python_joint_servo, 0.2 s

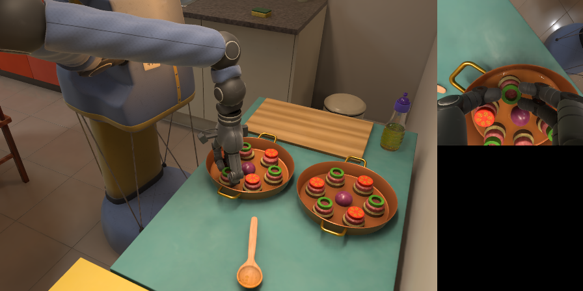R joints 130 42 -125 122 -69 21 20, 642 -235 34, 0 0 -100, -82 57 0, 27, tips 0 -26 158, 15 23 160, -15 24 160. Torso joints 447. Base. Camera 1137 -894 729, -51 63 -59, 78 62 0
arm.servo_j([2.264, 0.730, -2.178, 2.137, -1.211, 0.360, 0.352])
arm.gripper.move(0.027)
arm.move_thumb(0.000, -0.026, 0.158)
arm.move_index(0.015, 0.023, 0.160)
arm.move_middle(-0.015, 0.024, 0.160)
torso.move(0.447)
base.move(0.000, 0.000, 0.000)

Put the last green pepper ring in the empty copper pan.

arm.gripper.move(0.023)
arm.move_thumb(0.000, -0.024, 0.158)
arm.move_index(0.015, 0.022, 0.159)
arm.move_middle(-0.015, 0.022, 0.159)
